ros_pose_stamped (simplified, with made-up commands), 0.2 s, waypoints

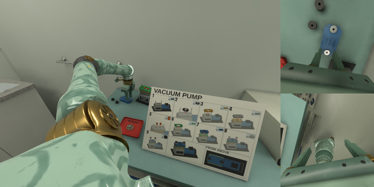R 448 -158 1022, 0 0 -100, 0 -100 0, 110. L 292 716 893, -1 1 -100, 79 61 0, 34. Base. Head 67 33. Camera 117 82 1354, 33 77 -55, 92 -39 0
right_pose: {position: {x: 0.4482, y: -0.1576, z: 1.0219}, orientation: {x: 1.000, y: 0.000, z: -0.002, w: 0.001}}
right_gripper: {position: 0.1100}
left_pose: {position: {x: 0.2920, y: 0.7157, z: 0.8929}, orientation: {x: -0.441, y: -0.897, z: -0.002, w: 0.004}}
left_gripper: {position: 0.0342}
base: {forward: 0.0000, left: 0.0000, turn_left: 0.000}
head: {pan: 1.169, tilt: 0.580}

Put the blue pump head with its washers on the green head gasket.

right_pose: {position: {x: 0.4484, y: -0.1571, z: 1.0224}, orientation: {x: 1.000, y: 0.000, z: -0.001, w: 0.000}}
left_pose: {position: {x: 0.2949, y: 0.7123, z: 0.8829}, orientation: {x: -0.446, y: -0.895, z: -0.003, w: 0.002}}
base: {forward: 0.0000, left: -0.0002, turn_left: 0.001}
head: {pan: 1.162, tilt: 0.580}
